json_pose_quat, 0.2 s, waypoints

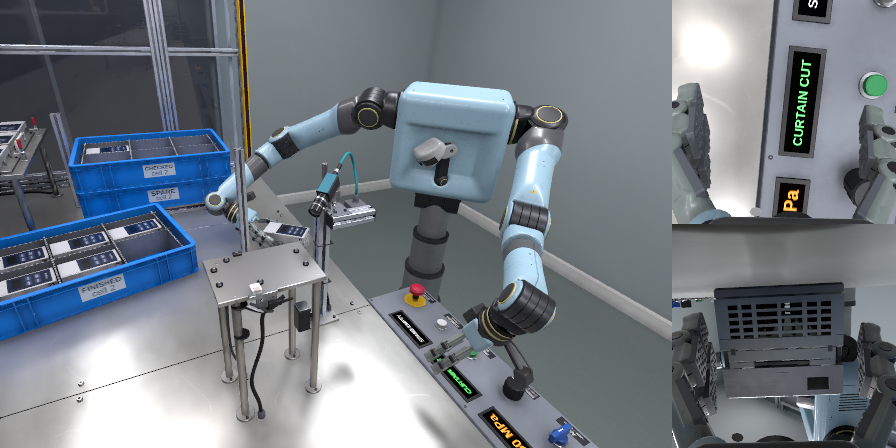R 216 -480 836, -10 92 -38, -99 -10 1, 100. L 584 98 884, -30 -35 -89, -75 66 0, 104. Camera 1222 16 1486, -85 -25 -47, -31 95 5
{"right": {"position": [0.216, -0.480, 0.836], "rotation": [0.371, -0.614, 0.558, 0.417], "gripper": 0.100}, "left": {"position": [0.584, 0.098, 0.884], "rotation": [0.216, 0.400, -0.885, 0.100], "gripper": 0.104}}

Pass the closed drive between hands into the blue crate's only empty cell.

{"right": {"position": [0.216, -0.480, 0.834], "rotation": [0.370, -0.615, 0.558, 0.417]}, "left": {"position": [0.584, 0.098, 0.883]}}
